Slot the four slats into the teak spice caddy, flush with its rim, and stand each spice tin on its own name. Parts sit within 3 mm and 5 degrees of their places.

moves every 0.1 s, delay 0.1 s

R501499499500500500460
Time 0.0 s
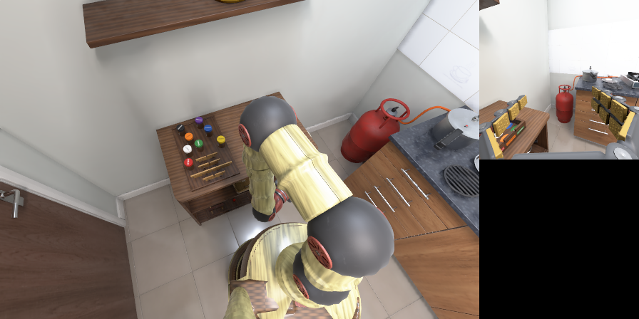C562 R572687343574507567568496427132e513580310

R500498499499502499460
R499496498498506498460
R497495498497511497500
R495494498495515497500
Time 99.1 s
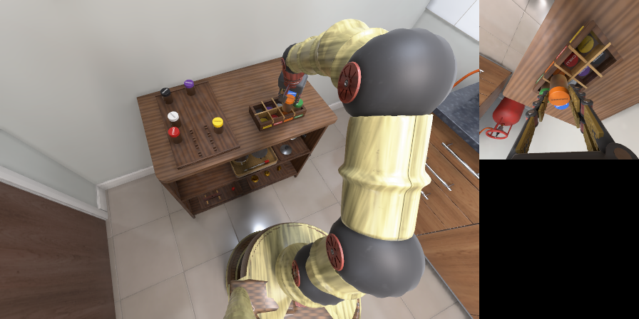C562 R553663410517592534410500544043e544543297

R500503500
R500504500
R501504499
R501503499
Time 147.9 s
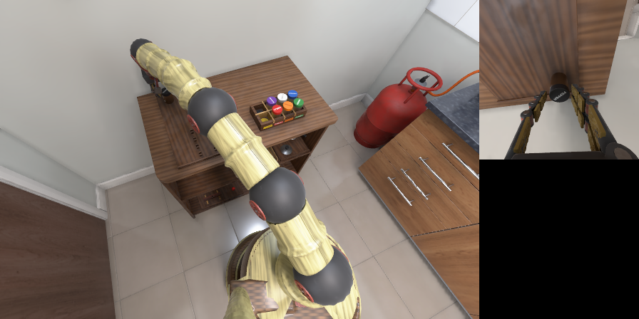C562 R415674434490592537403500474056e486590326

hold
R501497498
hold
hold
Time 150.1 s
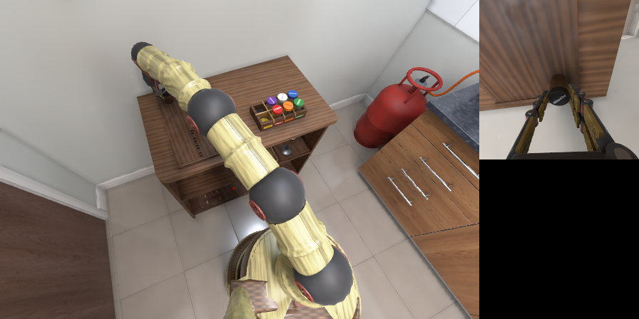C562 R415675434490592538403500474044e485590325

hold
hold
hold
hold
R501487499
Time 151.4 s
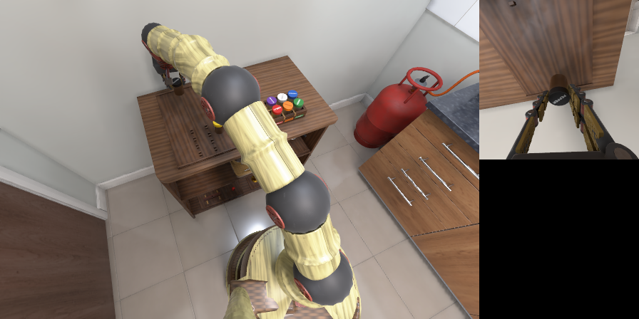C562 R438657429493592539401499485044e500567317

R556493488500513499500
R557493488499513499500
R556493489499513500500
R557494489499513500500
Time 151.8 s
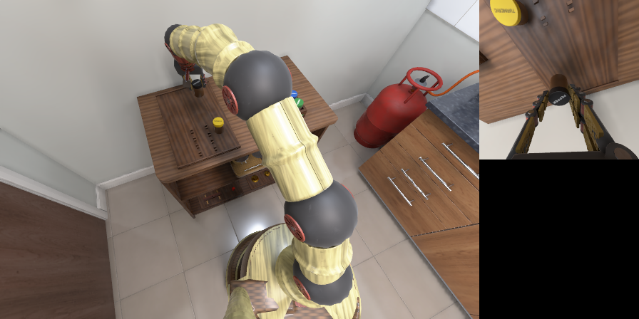C562 R461655425500592539400499503044e510557311

R557493489500513499500
R556493489500512499500
R556493489499512499500
R557494489499513499500
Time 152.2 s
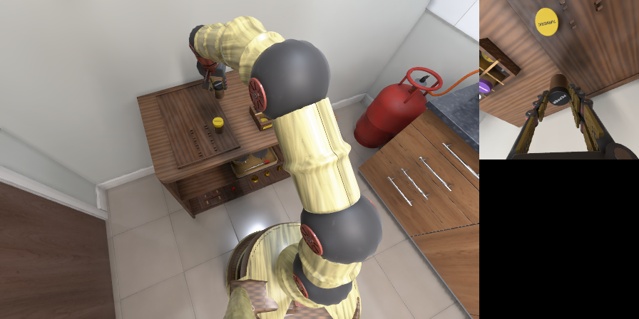C562 R484654420507592538402499520044e520550305

R556493489499513499500
R555493488500513499500
R554493489500512499500
R546495491500510499500
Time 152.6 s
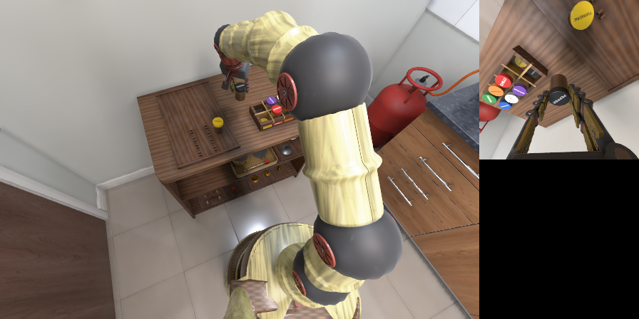C562 R509651415515592536408500539044e528545299

R537497493499507500500
R529502494
R524506495
R519513496
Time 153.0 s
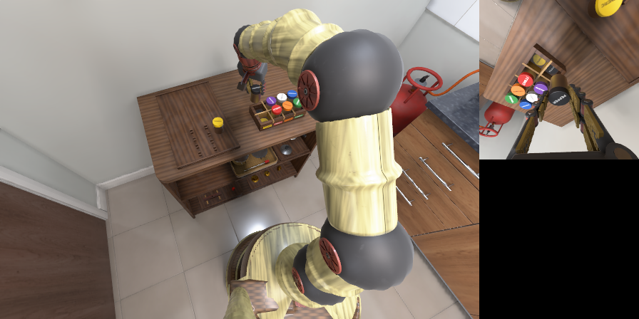C562 R519653413516593534410500543044e533543298

R514517497
R508518498
R504517498
R502509498
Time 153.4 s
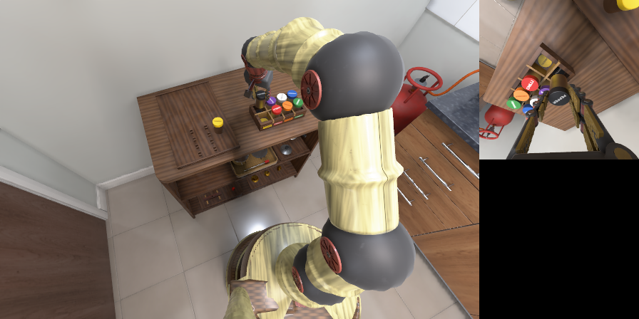C562 R523661413516592534410500543044e533545300

hold
hold
R501498499
hold
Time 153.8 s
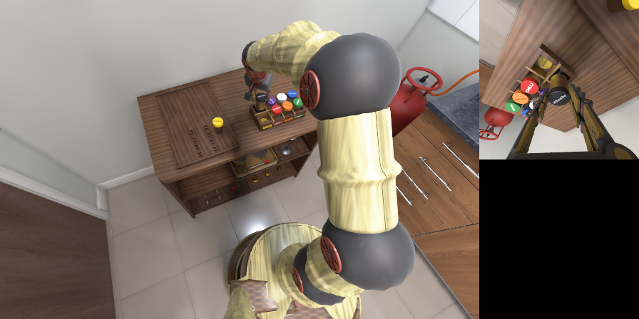C562 R523662413516592534410500543044e533545300

hold
R501498500
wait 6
R500500499
R499502499501500499500
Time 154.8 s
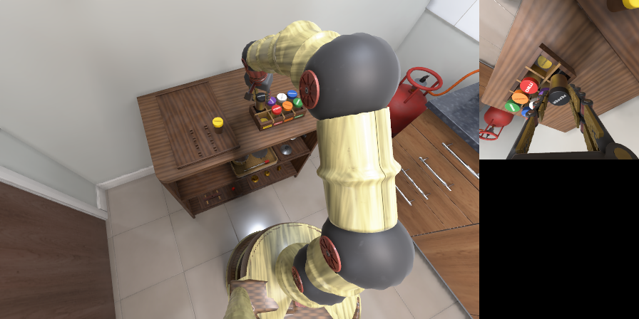C562 R523662413516592534410500543044e533546300

R499503499
R500503499
R501503499
R502504499
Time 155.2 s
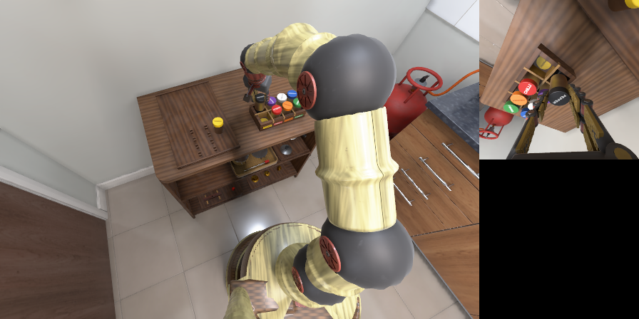C562 R523664413517592535410501543044e533547301

R501504499
R501503499
R501503499
R501503499
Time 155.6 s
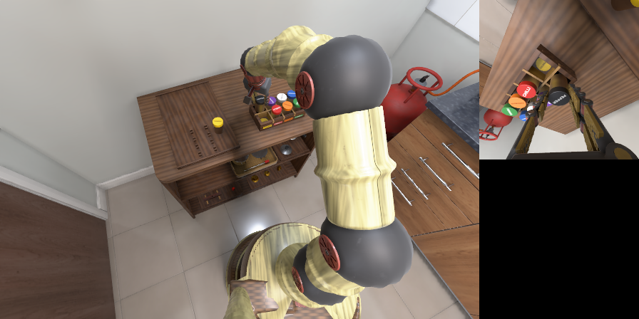C562 R523667413517592535410501543044e533547302

R501503499
R500503499
R500503499
R501504499
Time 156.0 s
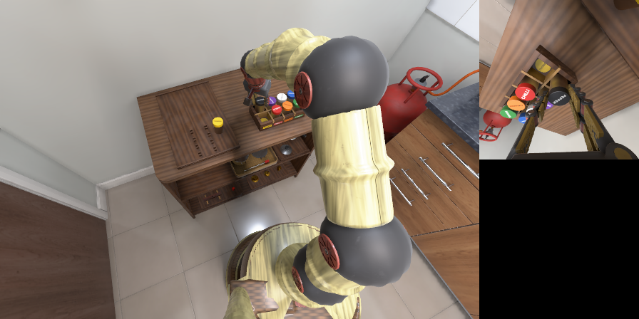C562 R523669413517592535410501543044e532548303

R501504499
R501504498
R501503499
R501503499
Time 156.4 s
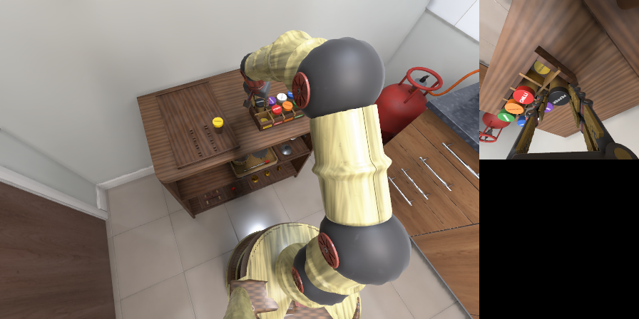C562 R523671413517592535410501543044e532549303

R501503499
R501504499
R501502499
R501500499
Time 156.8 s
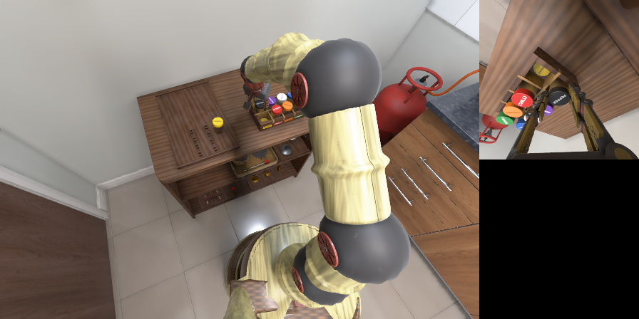C562 R523673413517592535410501543044e532550304

hold
hold
R501500499500500500512
hold
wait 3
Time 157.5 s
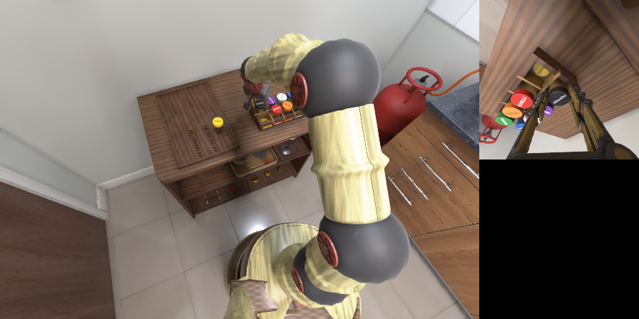C562 R523674413517592535410501543048e532550305

hold
hold
hold
hold
hold
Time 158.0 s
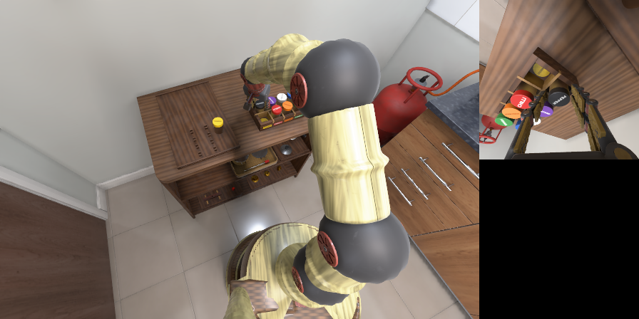C562 R523674413517592535410501543056e532550304

R501488499
R500477499
R497464497
R493460494
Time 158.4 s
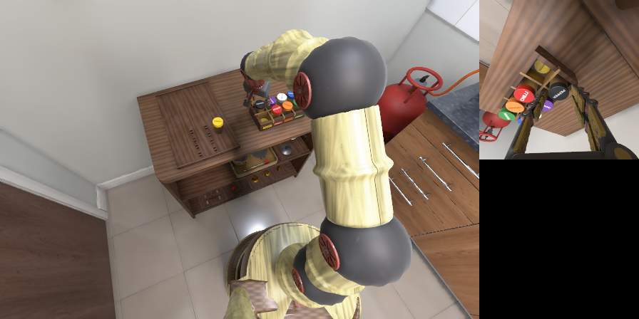C562 R522666412517592535410501543056e532547301

R484466491499496500500
R476478487499492500500
R474491485499487500500
R475496486499483500500
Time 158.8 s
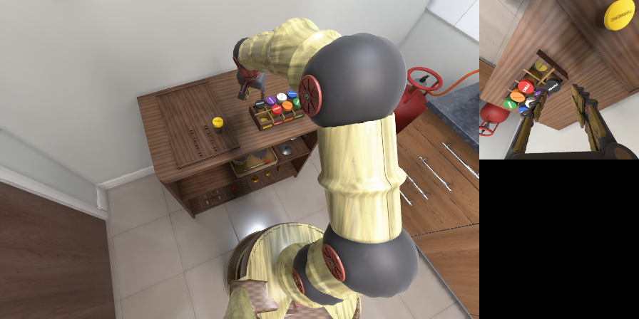C562 R513656408514592536406501533056e532542294

R477499486498482501500
R477500487499482501500
R477500486499481501500
R476499486499481501500
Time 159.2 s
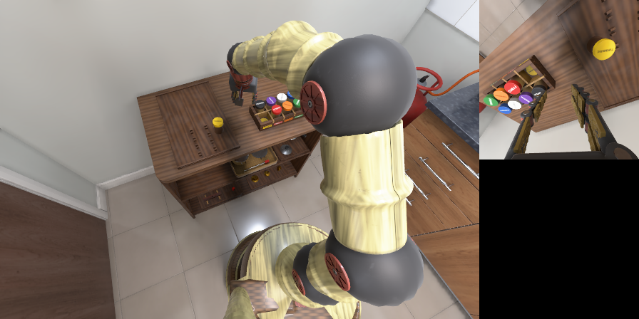C562 R503657403504593537400501507056e531541290

R477499486498481501500
R477500486498481500500
R477501486499481500500
R477501485499481501500
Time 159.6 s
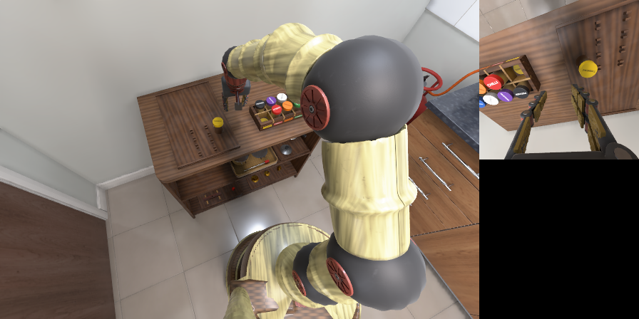C562 R492658397493594535403501476056e530540288

R478500486498482501500
R478500487499484501500
R477504487499489501500
R477509486
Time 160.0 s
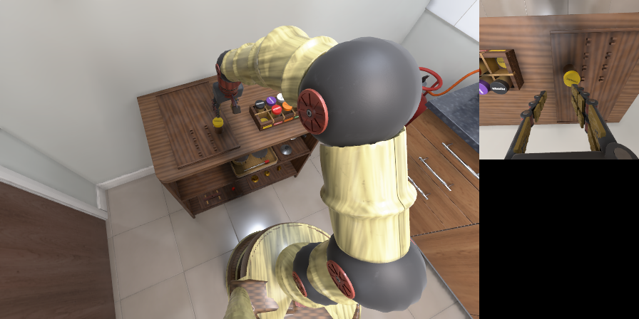C562 R483659392486594531409500458056e529540288

R483513489
R491515493500500500500
R497509496
hold
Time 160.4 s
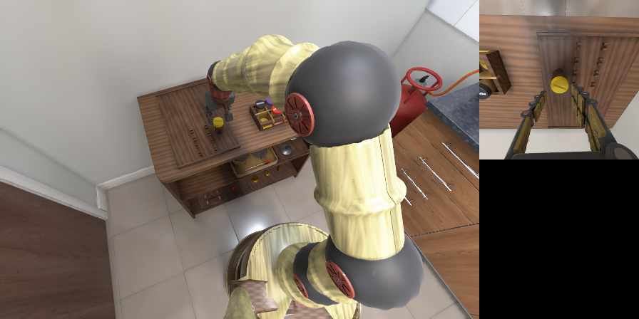C562 R478665389486594531410500457056e526541289

hold
hold
hold
hold
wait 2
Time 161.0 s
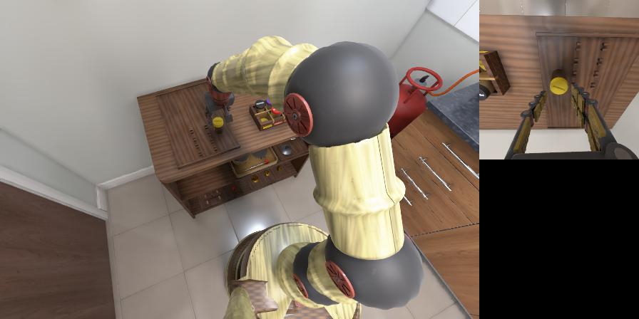C562 R478664389486594531410500457056e526541289

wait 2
R501506501
R500513501500499501500
R500517501
R500515500
R501513499501500500500
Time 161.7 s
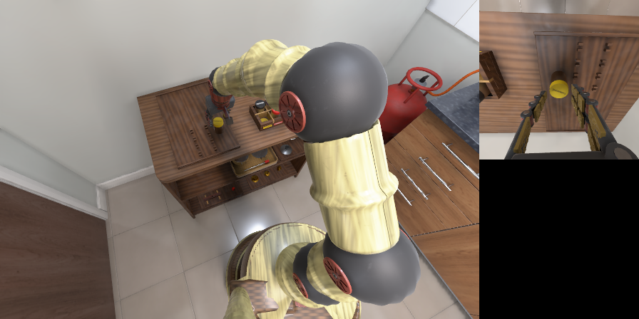C562 R477670390485594530410499456056e525544292

R501510498
R501505498
hold
hold
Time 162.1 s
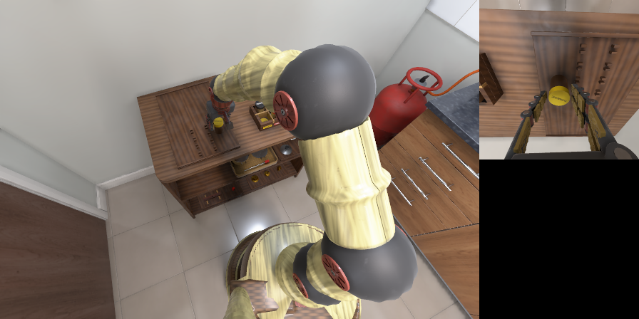C562 R477675390485594531410500456056e524545293

hold
hold
R501498500500500500481
hold
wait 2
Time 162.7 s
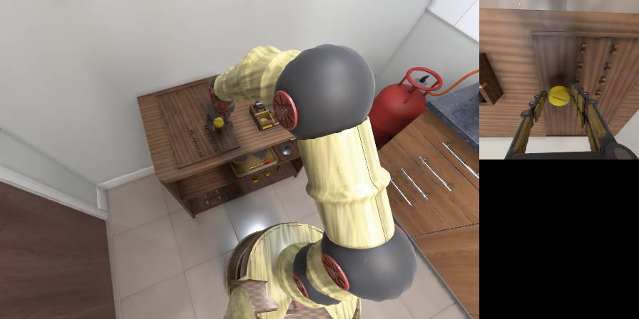C562 R477675390485594531410500456056e524545294

hold
hold
hold
hold
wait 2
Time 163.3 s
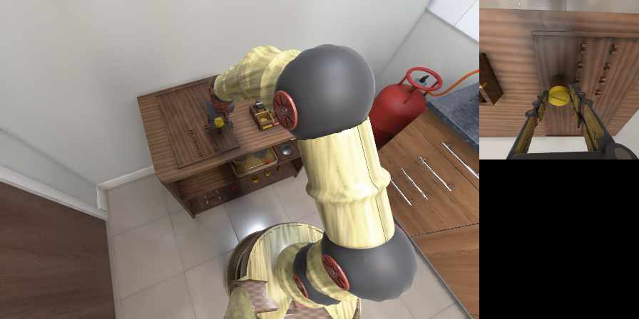C562 R477675390485594531410500456044e524545294

hold
R501498499500500500492
hold
hold
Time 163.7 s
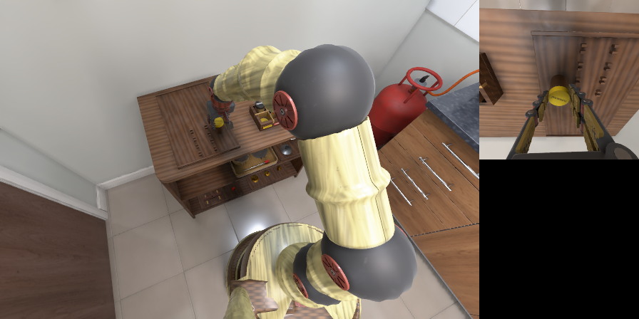C562 R477675390485594531410500456044e524545293

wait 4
R501488499
R502477499
R505464500
R511459501
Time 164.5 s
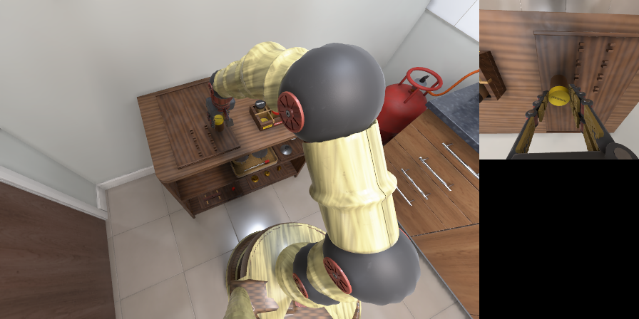C562 R478667390485594531410500456044e526542290

R521463504500497500500
R530474507500492500500
R535485508500487500500
R536491508500483500500
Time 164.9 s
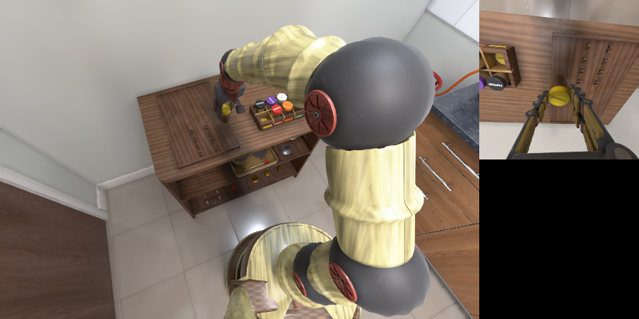C562 R489655392481594529415500447044e533538286

R536494507500482500500
R535493507500482499500
R535494507500481499500
R535494507500481499500
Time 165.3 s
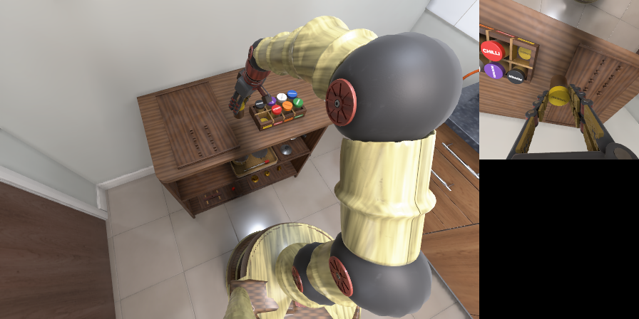C562 R505653396474594522436500424044e538539289

R536494507500481500500
R535494507500481500500
R533495506500483500500
R529497506500486499500
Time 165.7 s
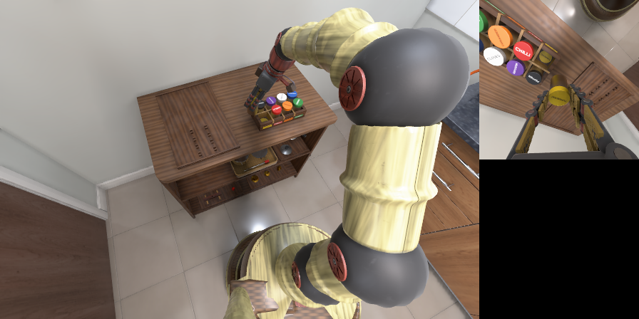C562 R519652399469594514457499410044e544541294

R526501505500492499500
R523506504
R518512503
R513516502
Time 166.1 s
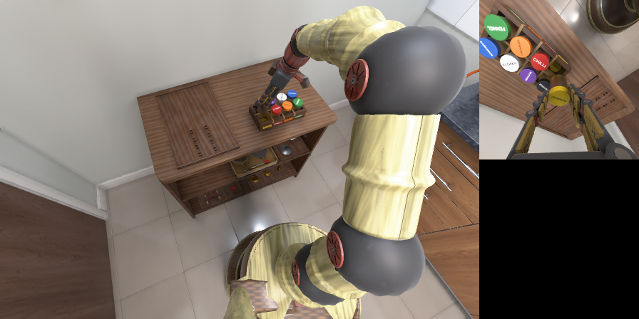C562 R527656401469594512462499408044e547543298

R508519501500500500500
R504517500
R502509499
hold
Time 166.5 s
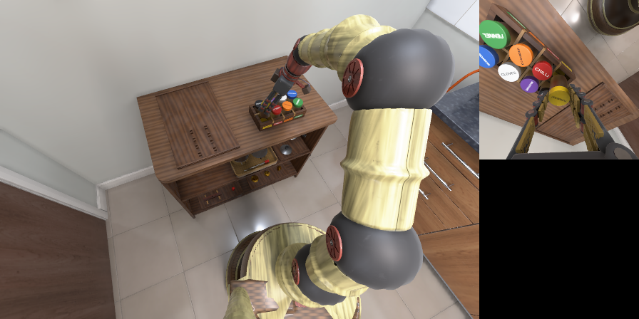C562 R529662401469594512462499408044e548545301

hold
R501498499
hold
hold
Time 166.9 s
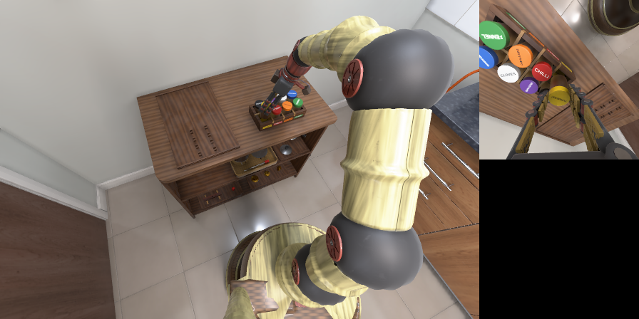C562 R529662401469594512462499408044e548545301

hold
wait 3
R500500498501500500500
R500502498
R500503498
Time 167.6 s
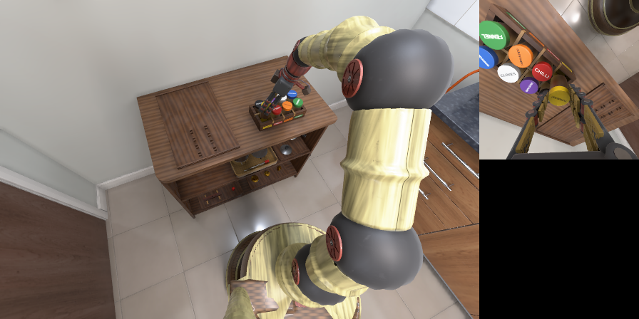C562 R529663401469594513462500408044e548545300

R501503499
R501504499
R501504499
R501504499
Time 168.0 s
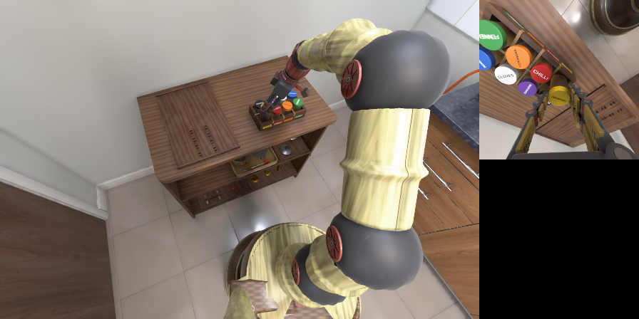C562 R529665401469594513462500408044e548546301

R501503499
R501503499
R500503499
R500504499
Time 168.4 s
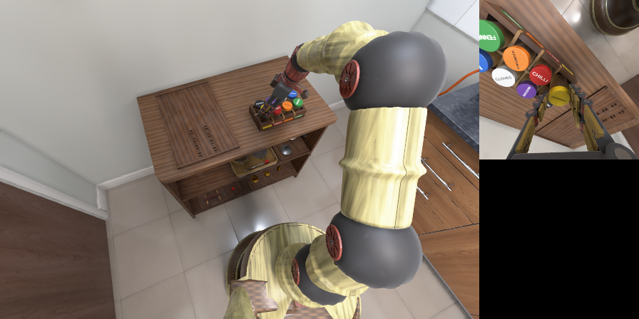C562 R529667401469594513462500408044e548547302

R501504499
R501503499
R501503499
R501503499
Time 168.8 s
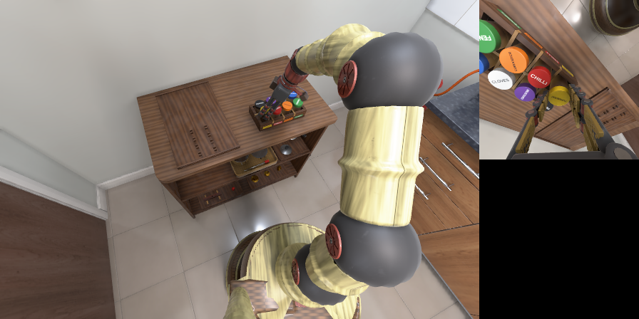C562 R529670401469594513462500408044e548547303

R501504499
R501503499
R501503499
R501503499
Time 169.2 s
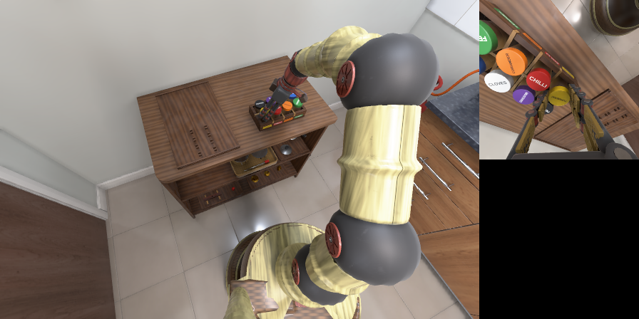C562 R529672401469594513462500408044e548548304

R501503499
R501501499
hold
hold
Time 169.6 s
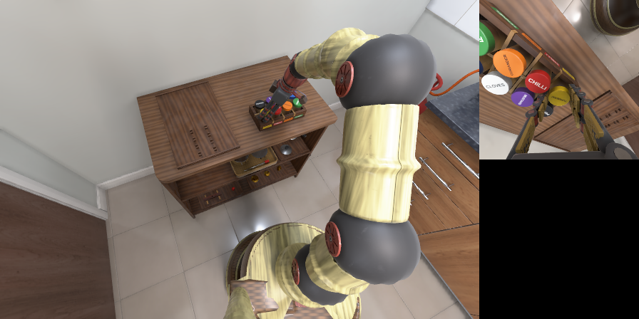C562 R529673401469594513462500408044e548549305

R500500499500500500512
hold
hold
hold
hold
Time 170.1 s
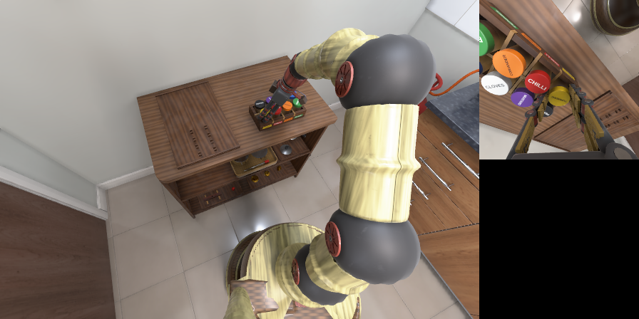C562 R529674401469594513462500408051e548549305

hold
hold
R501498499
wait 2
R501490499
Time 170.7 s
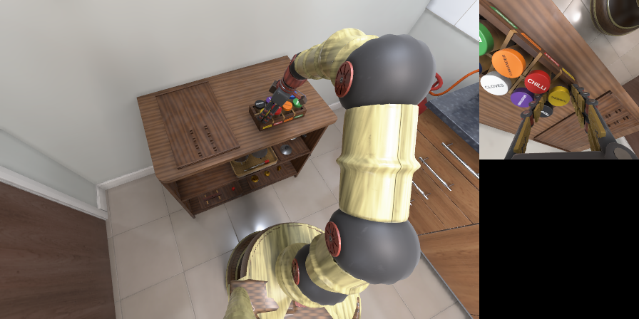C562 R529673401469594513462500408056e548549305

R501481499
R501469499
R501463498
R501458496
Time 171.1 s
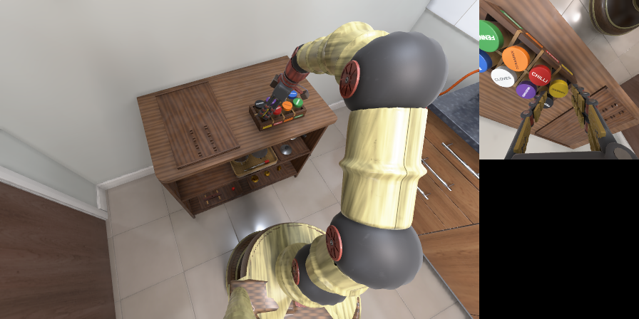C562 R529661400469594513462500408056e548545300

R501458493
R502459489
R502462487
R502470488
